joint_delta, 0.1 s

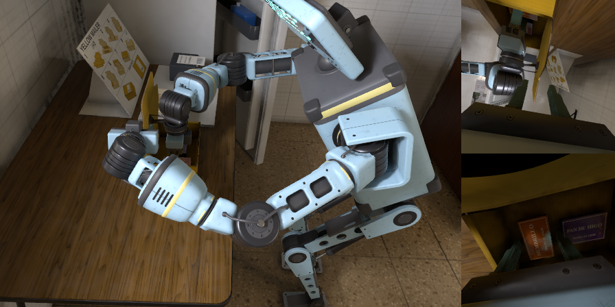R joints 117 -4 -82 62 79 -94 63, 569 68 783, 0 0 -100, 3 -100 0, 69. L joints 106 37 -47 68 125 -78 119, 646 166 974, 4 -94 -35, 100 4 0, 40. Torso joints 278. Base. Camera 447 940 1577, -4 -76 -65, -100 -2 8

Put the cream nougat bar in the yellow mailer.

R543501528505527458504500 L501500500499500500500500 B500500500
